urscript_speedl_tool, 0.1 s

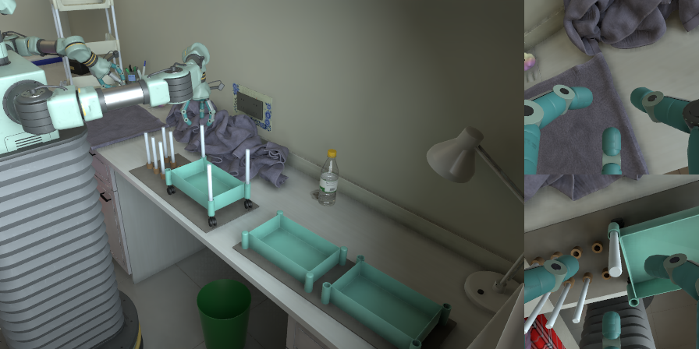R -219 658 1512, 0 100 1, -7 1 -100, 65, tips 0 -41 147, 35 20 146, -35 20 147. L -590 624 1802, 49 74 46, 68 0 -73, 39, tips 0 28 147, 24 -14 147, -24 -14 147. Base. Camera 1699, 1 51 86, 100 -2 0

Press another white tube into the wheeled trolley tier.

speedl(in_tool([-0.197, 0.018, 0.080, -0.01, 0.00, 0.23]), a=5) # right
rq_move(138) # right
set_thumb([0.000, 0.000, 0.000]) # right
set_index([0.000, 0.000, 0.000]) # right
set_middle([0.000, 0.000, 0.000]) # right
speedl(in_tool([0.000, 0.000, 0.000, 0.00, 0.00, 0.00]), a=5) # left
rq_move(183) # left
set_thumb([0.000, 0.000, 0.000]) # left
set_index([0.000, 0.000, 0.000]) # left
set_middle([0.000, 0.000, 0.000]) # left
set_base([0.000, 0.000, 0.00])
